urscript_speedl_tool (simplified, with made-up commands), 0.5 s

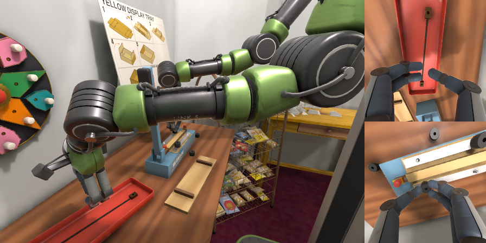R -24 297 719, -3 100 -5, -51 -6 -86, 11, tips 0 -15 144, 12 14 146, -12 13 146. L -196 304 318, -5 100 4, -75 -7 65, 9, tips 0 14 129, 12 -13 131, -12 -13 131. Base. Camera 382, 1 35 94, 100 -2 0

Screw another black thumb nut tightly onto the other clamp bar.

right: speedl(in_tool([0.001, 0.002, 0.001, 0.00, -0.11, 2.03]), a=5)
right: rq_move(255)
right: set_thumb([0.000, 0.000, 0.000])
right: set_index([0.000, 0.000, 0.000])
right: set_middle([0.000, 0.000, 0.000])
left: speedl(in_tool([0.000, 0.000, 0.000, 0.00, 0.00, 0.00]), a=5)
left: rq_move(237)
left: set_thumb([0.000, 0.000, 0.000])
left: set_index([0.000, 0.000, 0.000])
left: set_middle([0.000, 0.000, 0.000])
set_base([0.000, 0.000, 0.000])
